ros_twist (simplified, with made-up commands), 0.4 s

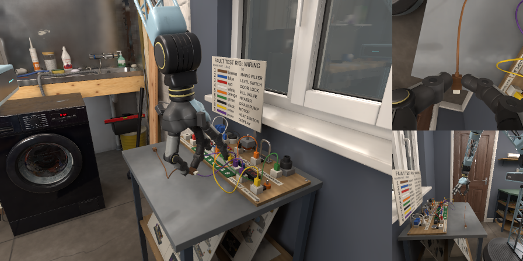R 573 -204 140, 7 -1 -100, 94 33 6, 11, tips 0 -19 176, 30 106 171, 0 15 178, -30 107 170. Base. Camera 354 -707 447, 40 84 -36, 90 -44 -2

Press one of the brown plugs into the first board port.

twist: {linear: {x: 0.003, y: 0.084, z: 0.015}, angular: {x: -0.02, y: -0.03, z: 0.69}}
gripper: {position: 0.000}
thumb: {thumb_x: 0.000, thumb_y: 0.000, thumb_z: 0.000}
index: {index_x: 0.000, index_y: 0.000, index_z: 0.000}
middle: {middle_x: 0.000, middle_y: 0.000, middle_z: 0.000}
ring: {ring_x: 0.000, ring_y: 0.000, ring_z: 0.000}
cmd_vel: {linear: {x: 0.000, y: 0.000}, angular: {z: 0.000}}
